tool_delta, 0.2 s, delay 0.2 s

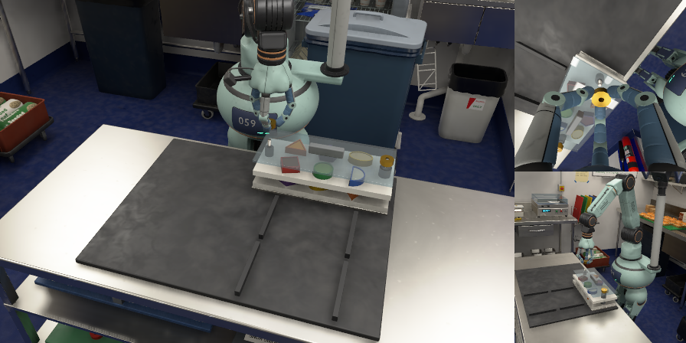R 29 549 899, -1 100 0, 29 0 96, 23, tips 0 -19 146, 17 10 146, -17 10 146. Base. Camera 711, 0 61 79, 100 0 0

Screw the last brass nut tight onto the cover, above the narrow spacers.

R498498506499500490485t500510496i487492494m513491493
